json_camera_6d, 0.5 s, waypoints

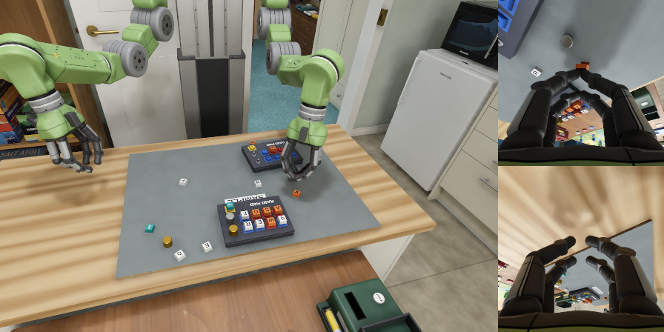R -400 -6 697, 19 80 57, 27 -60 75, 13, tips 18 -15 147, 18 14 146, -18 15 147, -18 -15 147. L 124 19 728, -13 88 46, 89 30 -33, 0, tips 18 6 147, 18 -10 147, -18 -6 145, -18 5 145. Base. Camera 546, 4 -78 -63
{"right": {"position": [-0.400, -0.006, 0.697], "rotation": [-0.944, -0.007, 0.330, 0.268, -0.600, 0.754], "gripper": 0.013, "thumb": [0.018, -0.015, 0.147], "index": [0.018, 0.014, 0.146], "middle": [-0.018, 0.015, 0.147], "ring": [-0.018, -0.015, 0.147]}, "left": {"position": [0.124, 0.019, 0.728], "rotation": [0.427, -0.366, 0.827, 0.895, 0.303, -0.328], "gripper": 0.000, "thumb": [0.018, 0.006, 0.147], "index": [0.018, -0.010, 0.147], "middle": [-0.018, -0.006, 0.145], "ring": [-0.018, 0.005, 0.145]}, "base": [0.000, 0.000, 0.000]}

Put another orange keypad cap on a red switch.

{"right": {"position": [-0.400, -0.006, 0.697], "rotation": [-0.944, -0.008, 0.329, 0.268, -0.599, 0.754], "gripper": 0.014, "thumb": [0.018, -0.015, 0.147], "index": [0.018, 0.015, 0.147], "middle": [-0.018, 0.015, 0.146], "ring": [-0.018, -0.016, 0.147]}, "left": {"position": [0.094, -0.065, 0.815], "rotation": [0.837, -0.118, 0.535, 0.500, 0.562, -0.659], "gripper": 0.000, "thumb": [0.018, -0.011, 0.138], "index": [0.018, 0.015, 0.134], "middle": [-0.018, 0.014, 0.134], "ring": [-0.018, -0.016, 0.134]}, "base": [0.000, 0.000, 0.000]}
